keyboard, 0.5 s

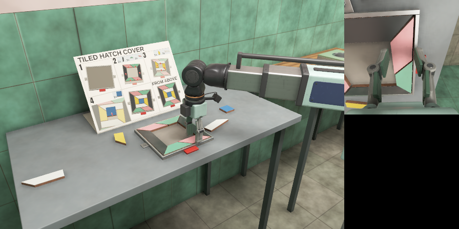R 64 514 815, 0 100 0, 53 0 -85, 44. Base. Camera 1384, -1 47 88, 100 3 0

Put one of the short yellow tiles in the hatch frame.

> a100 r21 w10 q28 z8
